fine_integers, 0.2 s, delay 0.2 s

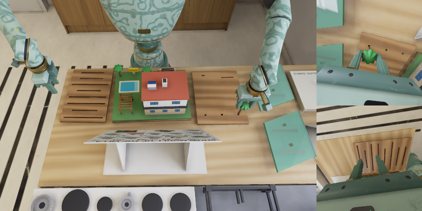R 440 -361 171, 0 0 -100, -99 -11 0, 38. L 498 426 95, 0 0 -100, 1 -100 0, 41. Base. Camera 938 72 878, -49 -1 -87, 1 100 -2
43962,-36128,17141,-23365,20957,8,3772,49794,42575,9456,-31406,-129,-14,4072,0,0,0

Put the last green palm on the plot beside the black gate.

43935,-36150,17150,-23362,20954,3,3772,45361,37418,12492,-31412,-108,9,3572,4,-1,2
